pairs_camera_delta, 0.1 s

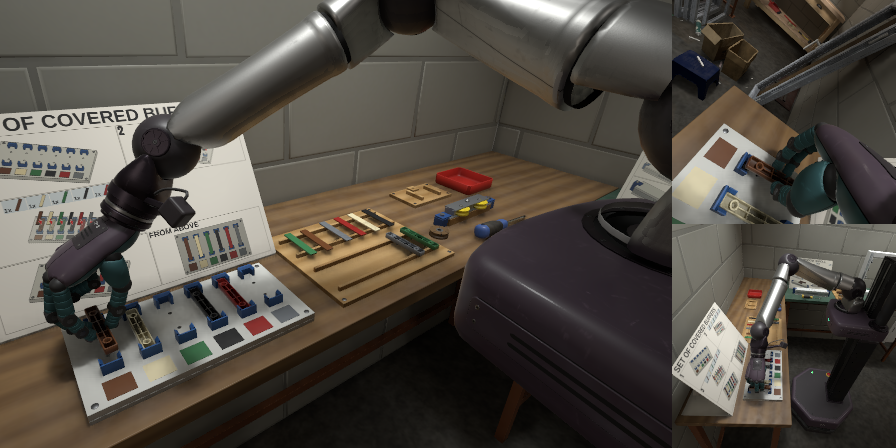R -295 124 505, -6 89 46, -78 24 -58, 10, tips 15 34 124, 24 59 125, 6 60 125, -10 42 56, -22 42 51. Base. Camera 398, 6 -89 -45

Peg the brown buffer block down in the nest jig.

position x=-1 y=+7 z=+3 rotation rx=+4.6 ry=+0.8 rz=+4.6 grip=-10 thumb thumb_x=+2 thumb_y=+16 thumb_z=-5 index index_x=-2 index_y=-8 index_z=-3 middle middle_x=-1 middle_y=-7 middle_z=-3 ring ring_x=+0 ring_y=+0 ring_z=+0 little little_x=+0 little_y=+0 little_z=+0 | base forward=+0 left=+0 turn_left=+0.0
